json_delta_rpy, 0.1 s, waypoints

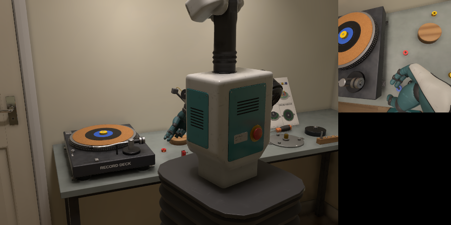R 540 -187 135, -14 77 -62, 71 -36 -61, 24, tips 15 28 124, 23 66 125, 6 67 125, -10 40 65, -21 39 59. Base. Camera -725 698 716, 78 -55 -29, -58 -82 -1

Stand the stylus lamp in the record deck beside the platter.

{"arm": {"position": {"x": -22.2, "y": -43.0, "z": -17.6}, "rotation": {"roll": -19.5, "pitch": -6.2, "yaw": 10.9}, "grip": 0.28, "thumb": {"thumb_x": 0.1, "thumb_y": -2.5, "thumb_z": 0.2}, "index": {"index_x": 0.0, "index_y": 1.3, "index_z": -0.1}, "middle": {"middle_x": 0.0, "middle_y": 1.3, "middle_z": 0.2}, "ring": {"ring_x": 0.5, "ring_y": 0.1, "ring_z": 1.0}, "little": {"little_x": 0.3, "little_y": -0.1, "little_z": 0.8}}, "base": {"forward": -0.1, "left": 0.5, "turn_left": 0.0}}
